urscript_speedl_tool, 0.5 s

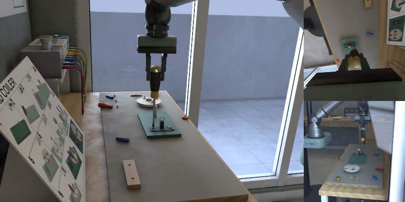R 17 220 869, 0 100 -1, -99 0 -11, 31. Base. Camera 429, 1 32 95, 100 -3 0

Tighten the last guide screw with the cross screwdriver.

speedl(in_tool([-0.002, 0.000, 0.000, 0.01, -0.01, 2.10]), a=5)
rq_move(204)
set_base([0.000, 0.000, 0.000])
